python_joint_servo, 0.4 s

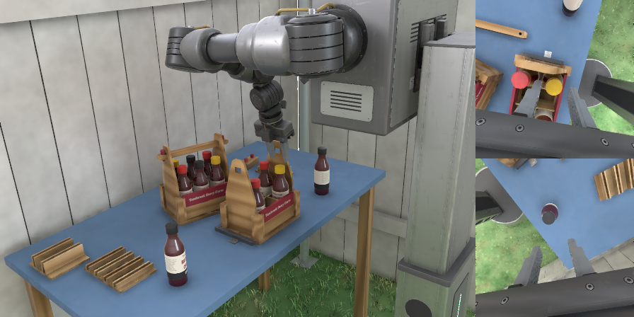R joints 105 48 -124 133 -67 -8 -79, 381 -320 281, 0 0 -100, 93 -36 0, 42. L joints 86 -1 -111 105 -55 -13 102, 391 -60 217, 0 -26 -97, -100 0 0, 42. Torso joints 925. Base. Camera -395 1000 741, 62 -69 -37, -76 -65 -5
right.servo_j([1.833, 0.844, -2.170, 2.319, -1.162, -0.133, -1.383])
right.gripper.move(0.042)
left.servo_j([1.505, -0.013, -1.943, 1.836, -0.968, -0.225, 1.783])
left.gripper.move(0.042)
torso.move(0.925)
base.move(0.000, 0.000, 0.000)

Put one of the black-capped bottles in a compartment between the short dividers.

right.servo_j([1.833, 0.838, -2.169, 2.317, -1.162, -0.131, -1.379])
left.servo_j([1.663, 0.119, -1.881, 2.047, -1.049, -0.140, 1.970])
left.gripper.move(0.055)
